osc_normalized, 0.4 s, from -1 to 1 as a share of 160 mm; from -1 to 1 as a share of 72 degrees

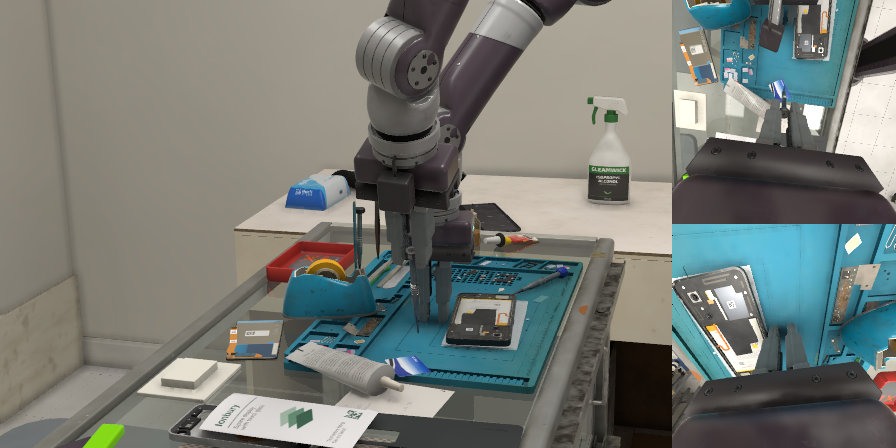R 452 149 18, 1 -7 -100, 99 13 0, 12. L 427 333 150, 5 -34 -94, -100 3 -7, 14. Base. Camera 121 1414 486, 33 -91 -26, -94 -33 -3

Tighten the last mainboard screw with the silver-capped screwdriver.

[0.016, 0.003, 0.005, 0.000, 0.000, 0.000, 0.75, 0.000, 0.000, 0.000, 0.000, 0.000, 0.000, 1.00, 0.000, 0.000, 0.000]
